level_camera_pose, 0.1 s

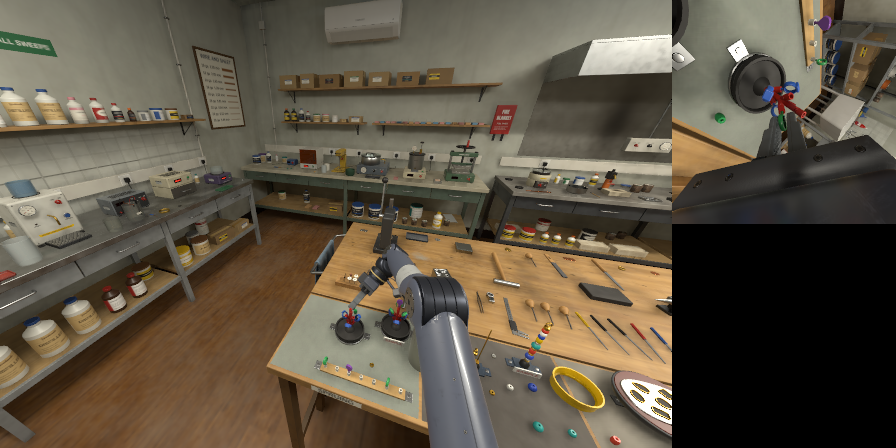R 59 605 562, -64 71 -30, -26 -57 -78, 11. Base. Camera 709, 0 46 89, 100 0 0
R515651391436571470474443422011 B500500500

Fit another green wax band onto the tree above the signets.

R517648392436571470474443422021
